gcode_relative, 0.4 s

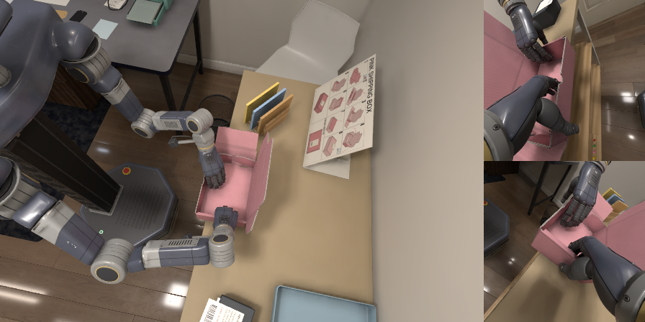R 568 -116 812, 0 -1 -100, -12 99 -1, 4, tips 16 49 122, 21 68 124, 4 67 123, -12 66 119, -28 70 109. L 478 60 809, -5 7 -100, -55 83 9, 89, tips 16 2 125, 21 -100 125, 4 -104 126, -13 -101 122, -28 -100 104. Base. Camera 612 -302 1753, -2 42 -91, 98 19 7

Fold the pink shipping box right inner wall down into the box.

T1 G91 G1 X-0.4 Y0.1 Z0.3 A0.0 B0.0 C0.0 S0.2
T1 M100 (thumb) -0.9 1.1 0.7
T1 M100 (index) -0.5 -3.3 -1.5
T1 M100 (middle) -0.3 -3.0 -1.8
T1 M100 (little) 0.6 -2.7 0.0
T2 G91 G1 X34.0 Y6.6 Z73.3 A-8.9 B-5.1 C1.8 S65.5
T2 M100 (thumb) -0.6 8.0 -2.0
T2 M100 (index) 0.9 4.4 -0.2
T2 M100 (middle) 0.1 7.8 -0.6
T2 M100 (ring) 0.1 3.4 0.0
T2 M100 (little) 0.0 2.2 1.3
